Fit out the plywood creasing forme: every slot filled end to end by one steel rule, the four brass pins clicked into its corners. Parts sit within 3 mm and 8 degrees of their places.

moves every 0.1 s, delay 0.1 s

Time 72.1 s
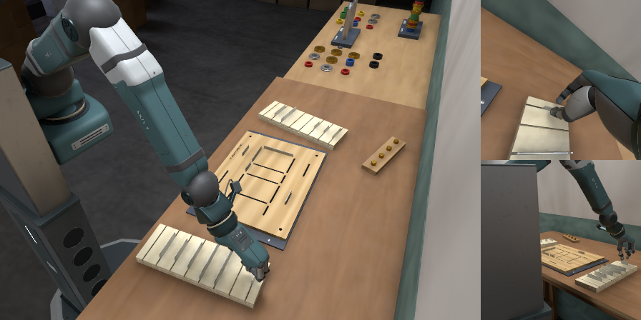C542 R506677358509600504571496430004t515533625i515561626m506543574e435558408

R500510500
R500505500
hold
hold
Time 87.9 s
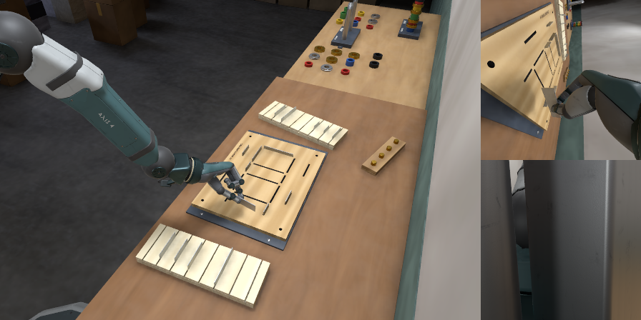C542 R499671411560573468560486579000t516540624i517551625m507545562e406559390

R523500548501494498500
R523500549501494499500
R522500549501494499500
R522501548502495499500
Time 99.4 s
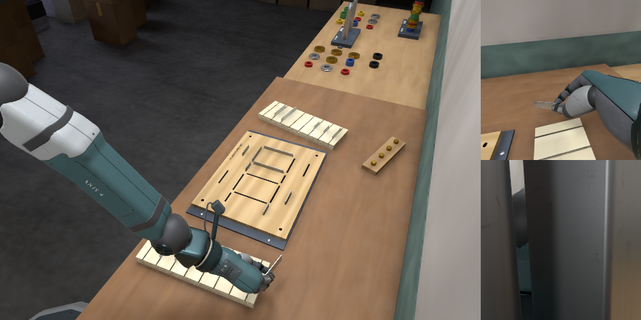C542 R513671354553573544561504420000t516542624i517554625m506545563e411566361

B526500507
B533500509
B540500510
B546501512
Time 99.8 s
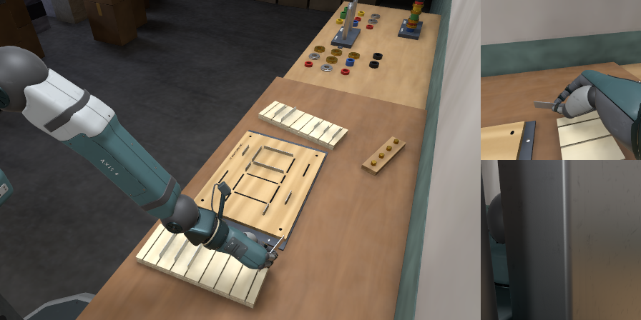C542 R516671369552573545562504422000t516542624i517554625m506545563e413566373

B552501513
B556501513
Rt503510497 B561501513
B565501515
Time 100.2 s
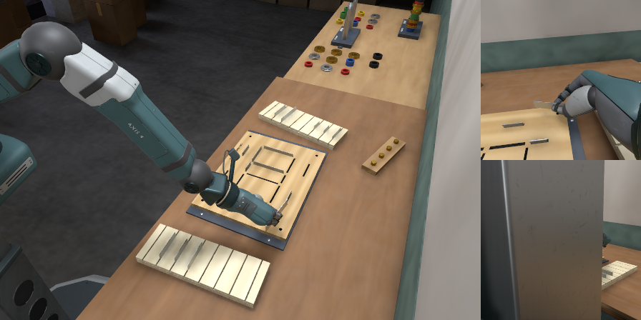C542 R521671399550573547565504424000t516542624i517554625m506545563e418566397

B568501515
B570501517
B572501517
B573501517
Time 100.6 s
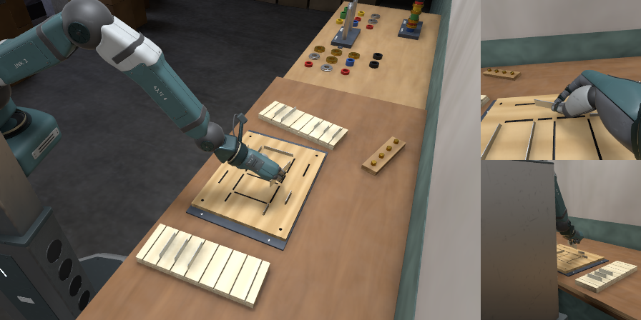C542 R526671437548573549569504427000t517542624i517554625m506545563e423566429

B573501517
B572501518
B570501517
B568501516
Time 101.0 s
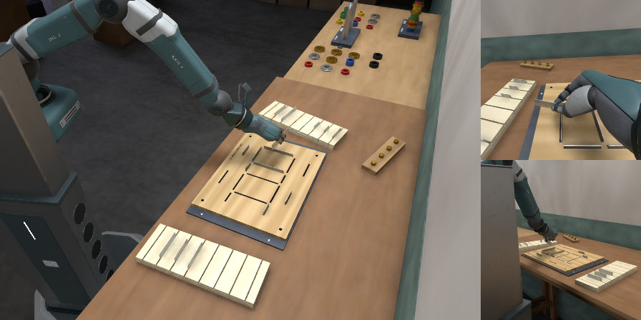C542 R529671472546573551572504431000t517542624i517554625m506545563e427566464

B564501515
B560501514
B555501513
B550501512
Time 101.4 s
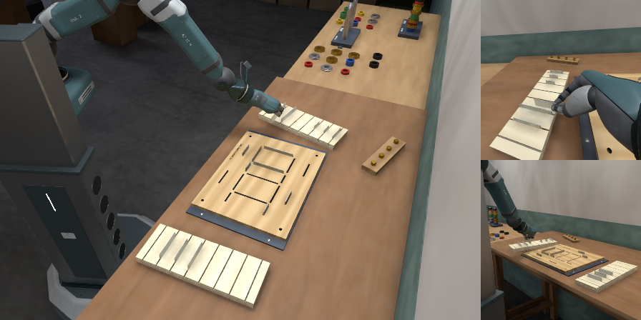C542 R530671512543573553575504434000t517542624i517554625m506545563e428566495

B544501510
B537501508
B530501506
B524500504
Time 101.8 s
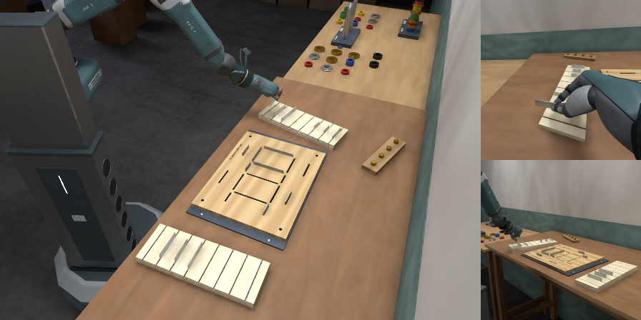C542 R530671536541573555578504437000t517542624i517554625m506545563e429566517

B517500502
B509500502
B503500500
B504500495
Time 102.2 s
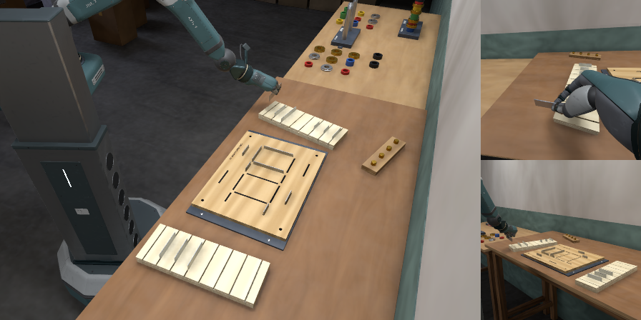C542 R530671543541573555578504437000t517542624i517554625m506545563e429566526

B509500488
B516500479
R500500501 B521500471
R500500499 B526499464
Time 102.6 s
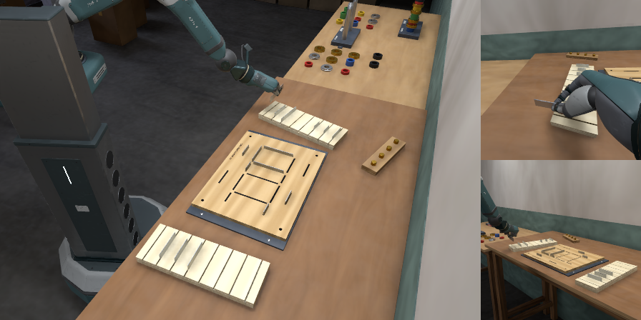C542 R531671541543573554576504435000t517542624i517554625m506545563e429566527

B531499457
B536499451
R500500501 B540498446
R500500499 B544498439
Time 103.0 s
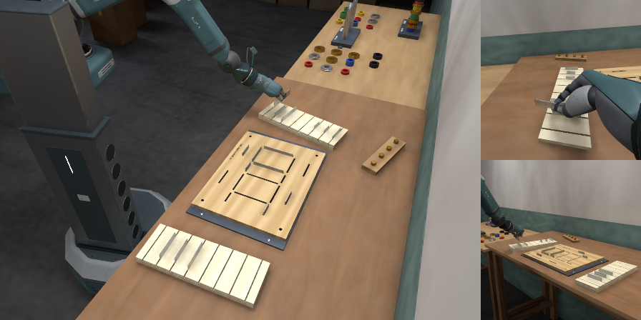C542 R535671532549573548567504426000t517542624i517554625m506545563e433566530

B547497435
B551497430
B554496426
B557496423
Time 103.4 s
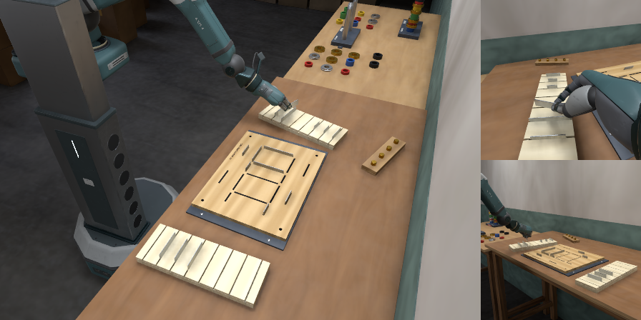C542 R540671514558573536550504413000t517542624i517554625m506545563e438566535

R500500499 B559495420
B560495419
B562495417
B563495417
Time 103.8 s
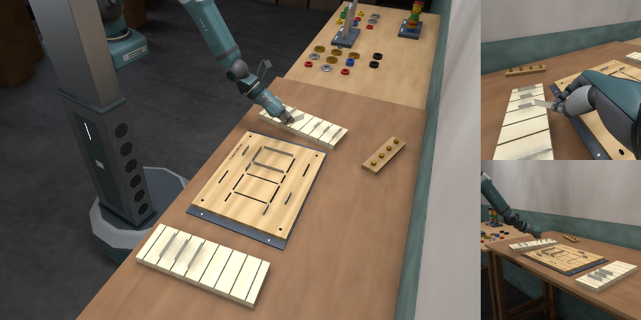C542 R540671494565573521527504404000t517542624i517554625m506545563e446566538

B564495415
R500500499500500500500 B563494415
B563494416
B561495420
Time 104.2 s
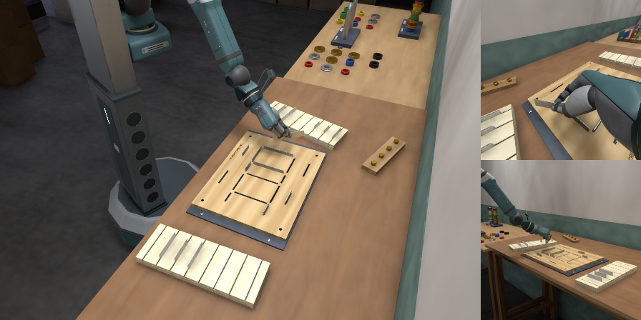C542 R534671473568573503501503400000t517542624i517554625m506545563e456566541

B560495422
B558495423
B556495426
R500500500 B554496430
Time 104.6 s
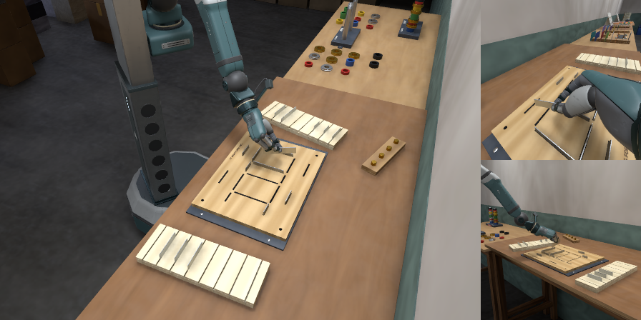C542 R526671456567573487478504403000t517542624i517554625m506545563e465566540

B550496435
R500500500 B547496439
B543497443
R500500500 B539497450
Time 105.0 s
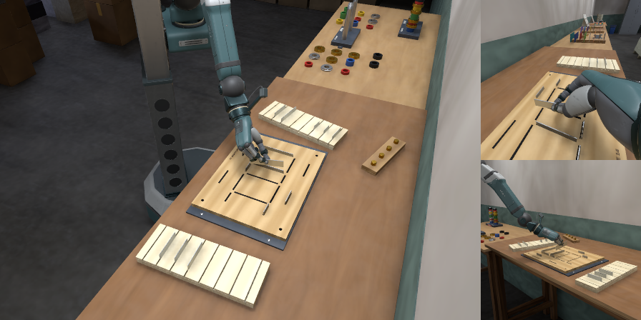C542 R515671444563573474459504409000t517542624i517554625m506545563e473566538

B534498456
R500500500 B529498463
Rt502511496i501491497 B524498470
B520499477
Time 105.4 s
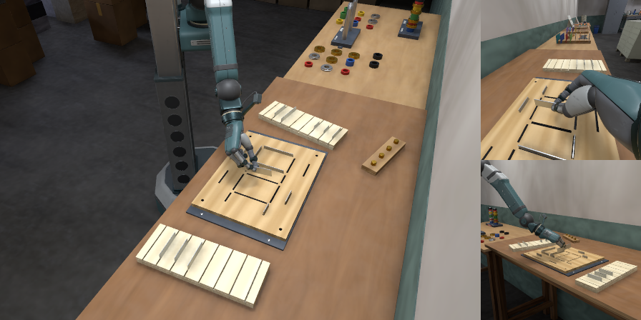C542 R508671438560573467448504415000t517542624i517554625m506545563e478566536

B515499484
R501500501 B509499490
B503499495
R499499500
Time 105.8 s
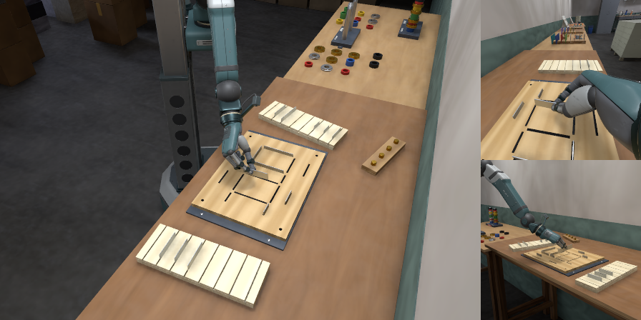C542 R506671436558573464444504418000t517542624i517554625m506545563e481566535

hold
hold
hold
hold
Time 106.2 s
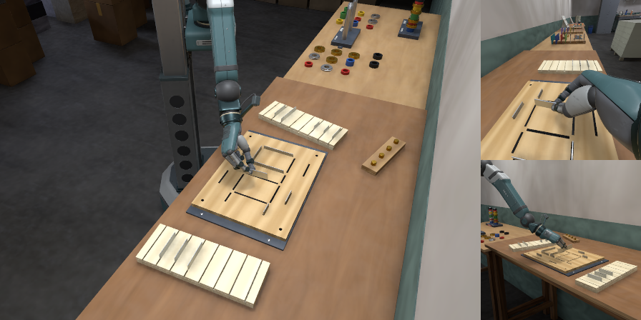C542 R505671435558573463443504418000t517542624i517554625m506545563e481566535

hold
hold
hold
R500500491500501499500 B500500500
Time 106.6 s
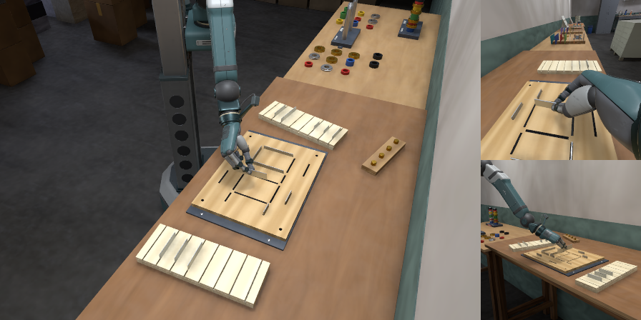C542 R505671435558573463443504418000t517542624i517554625m506545563e480566535

R499502481501502498500
R499507473501502498500
R499511472501502498500
R499515481501502498500
